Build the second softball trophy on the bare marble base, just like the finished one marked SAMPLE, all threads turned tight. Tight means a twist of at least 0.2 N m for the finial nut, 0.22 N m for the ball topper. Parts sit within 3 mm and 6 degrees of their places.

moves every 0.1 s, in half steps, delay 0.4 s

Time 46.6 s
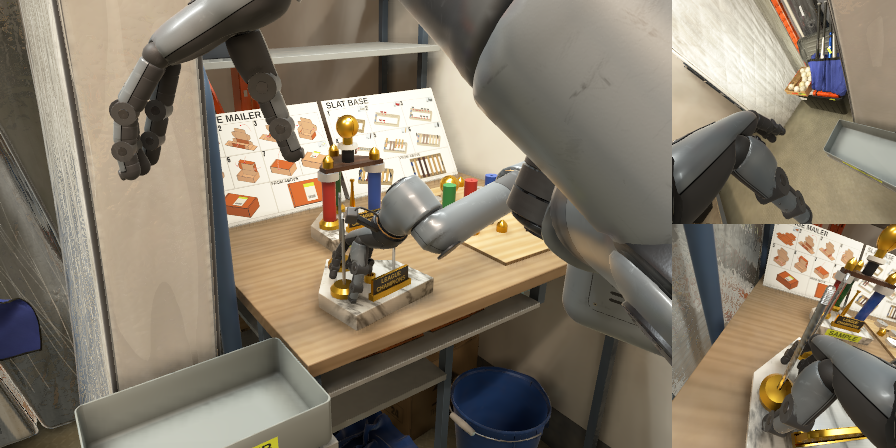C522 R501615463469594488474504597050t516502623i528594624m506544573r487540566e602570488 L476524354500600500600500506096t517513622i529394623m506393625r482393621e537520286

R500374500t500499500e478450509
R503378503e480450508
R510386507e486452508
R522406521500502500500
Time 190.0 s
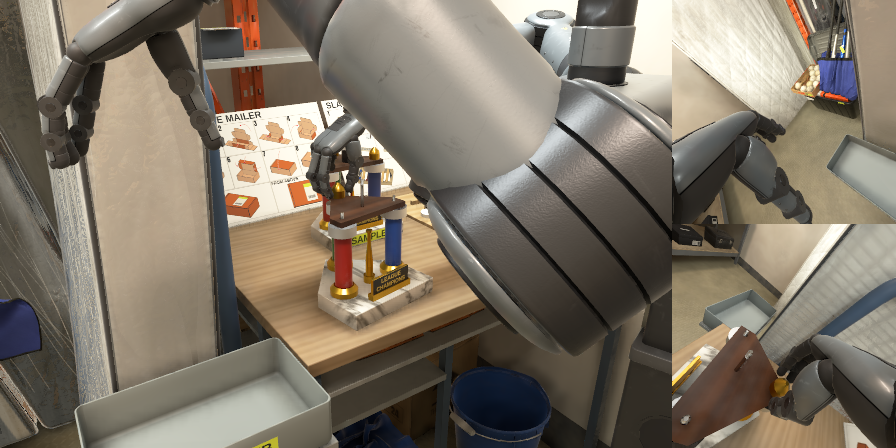C522 R498577487499600501419499442032t517523623i526571625m506571624r487541567e603515524 L457524364500600500599500515096t517513622i529394623m506393625r482393621e524520303

R499500499501396499500e405518476
R500502500501398499500
R501500501503410500500e422500469
R500500503504428499500
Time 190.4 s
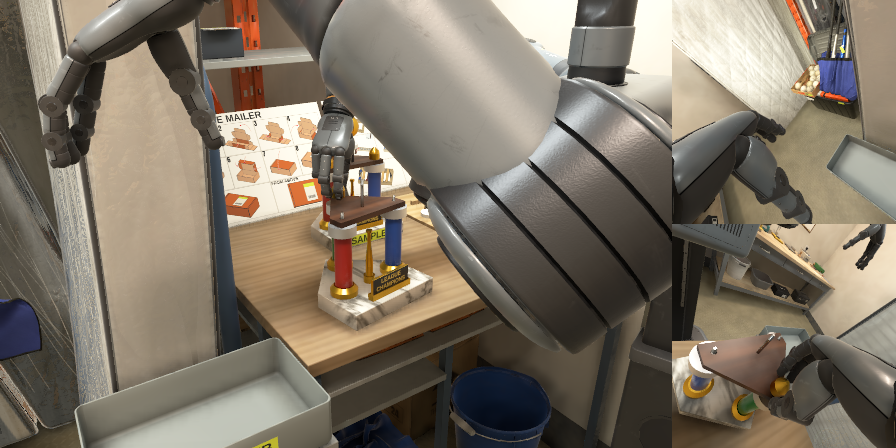C522 R498577487498600499478499402032t517523623i526571625m506571624r487541567e590526526 L457524364500600500599500515096t517513622i529394623m506393625r482393621e524520303

R500500503504454499500
R500500500
R501500501501496499500
R501500501
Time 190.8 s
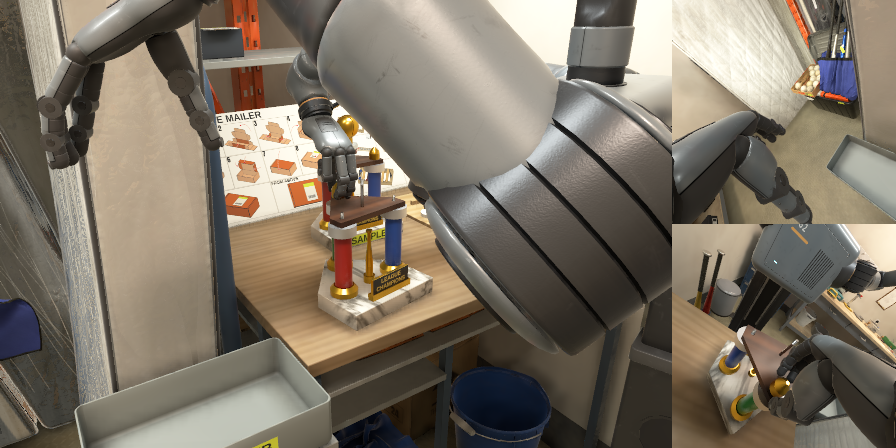C522 R498577487498600498540499409032t517523623i526571625m506571624r487541567e572529520 L457524364500600500599500515096t517513622i529394623m506393625r482393621e524520303

Ri500499500
Rt500504500i500495500m500496500
hold
Rt500504500i500495500m500496500
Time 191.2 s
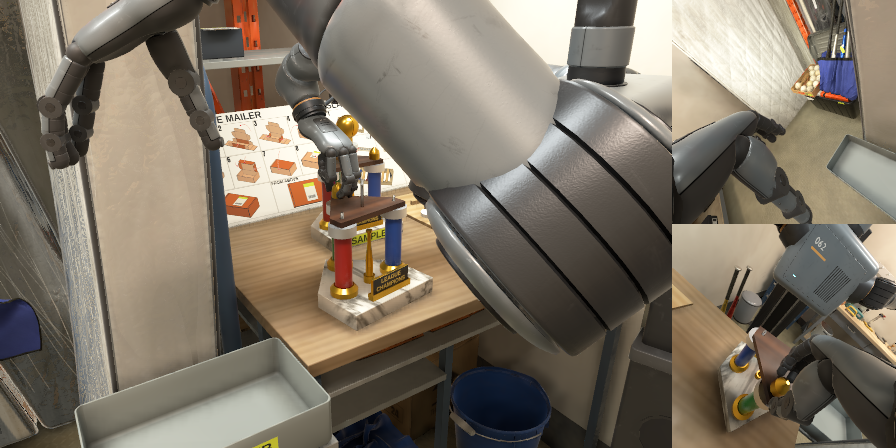C522 R498577487499600499558500419032t517523623i526571625m506571624r487541567e567530518 L457524364500600500599500515096t517513622i529394623m506393625r482393621e524520303

Rt500503501i499495500m500496501
Rt500503501i500499500m500496501
Rt500504500m500495500
Rt500506499i500501499m500500499
Rt500504499i500496499m500498499
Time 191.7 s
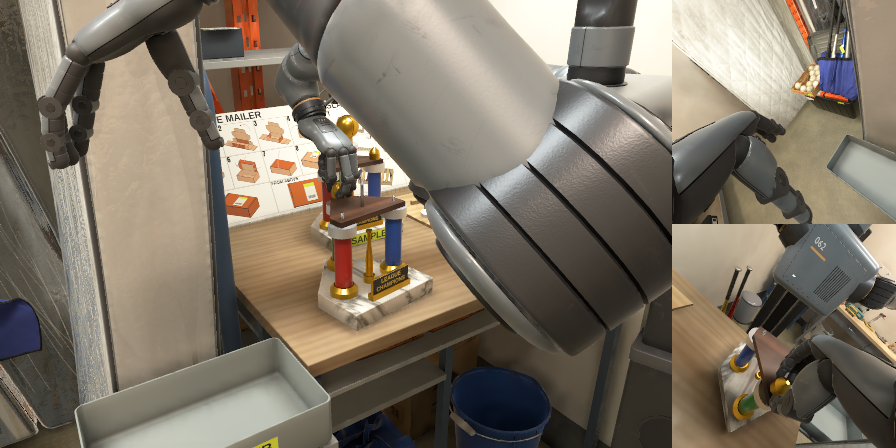C522 R498577487499600499558500419025t517526623i525567625m506567624r487541567e567529518 L457524364500600500599500515096t517513622i529394623m506393625r482393621e524520303

Rt500508498i499493499m500495498r500500498
Rt501512496i499490498m500492497r500500497
R503500500500514500500t501513496m500492497e511494506
R503500500500538500500t501509498i499494498m500495498r500500497
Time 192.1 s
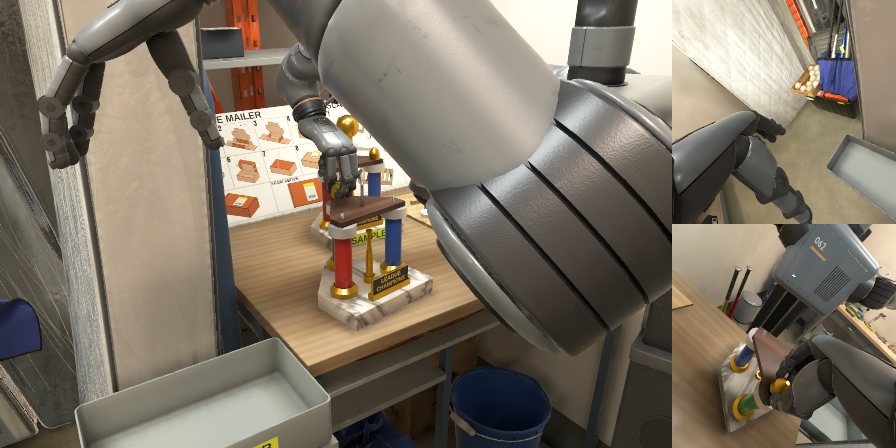C522 R498577487499600499558500419020t517529624i525566625m506564625r487541567e567529518 L457524364500600500599500515096t517513622i529394623m506393625r482393621e524520303

R504500502500566500500r500500497
R504500502500588500500e574484530
R503500500500602500500t502511497r500500497
R501498501500606500500t502512497i499494499m500494498
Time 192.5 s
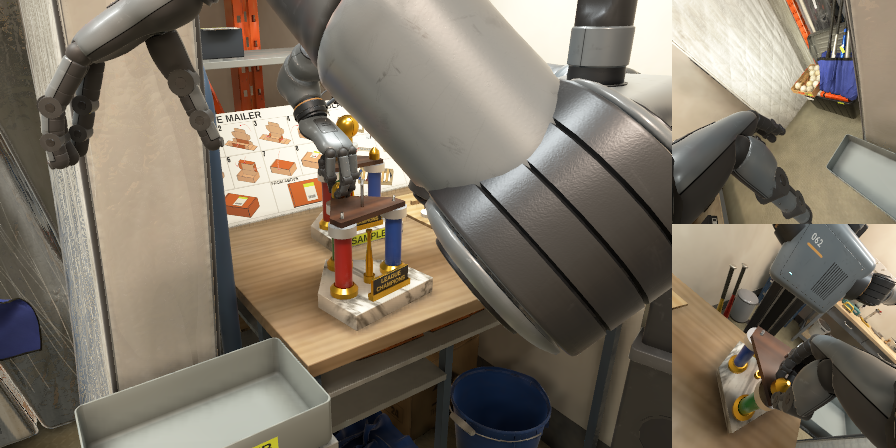C522 R498577487499600499552500414017t516530623i525564625m506563624r487541564e568529518 L457524364500600500599500515096t517513622i529394623m506393625r482393621e524520303

R501500501499606501500t503513496i499493498r500500497e593470515
R501500501500606503500r500501497
R500500500501598501500e572450496
R500500500500588500500t501512497i499492498
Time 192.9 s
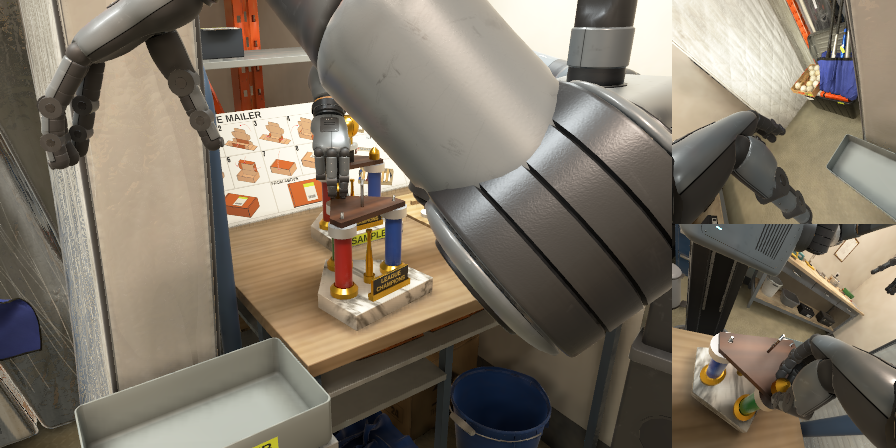C522 R499577487499600500487500401017t516530624i525564624m506563624r487541560e583526524 L457524364500600500599500515096t517513622i529394623m506393625r482393621e524520303

R500500500499580501500r500501499
R501500501500580503500
R500500500501578501500
R500500500500580500500e494520505
